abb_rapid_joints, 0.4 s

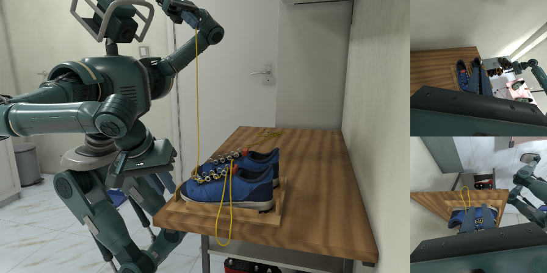R joints 77 78 -74 88 -64 81 87, 457 -392 148, 12 50 -86, -97 -13 -22, 16. L joints 128 28 -60 114 -88 94 73, 349 20 511, 72 -37 -58, -39 -92 10, 4. Torso joints 308. Base. Camera 795 -931 435, -39 88 -27, 92 40 -3
T_ROB_R: MoveAbsJ [77.2,77.9,-74.2,88.2,-64.1,80.9,87.2], vmax, fine, tool0;
T_ROB_R: g_MoveTo 16.1;
T_ROB_L: MoveAbsJ [128.4,28.5,-60.4,113.7,-88.4,94.2,73.0], vmax, fine, tool0;
T_ROB_L: g_MoveTo 4.2;
Set_torso [308.5];
Set_base [0.0,0.0,0.0];

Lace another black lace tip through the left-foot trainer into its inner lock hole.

T_ROB_R: MoveAbsJ [77.2,78.8,-74.4,90.3,-65.6,81.1,88.6], vmax, fine, tool0;
T_ROB_L: MoveAbsJ [130.0,14.7,-59.3,102.9,-90.3,87.7,58.6], vmax, fine, tool0;
T_ROB_L: g_MoveTo 0.1;
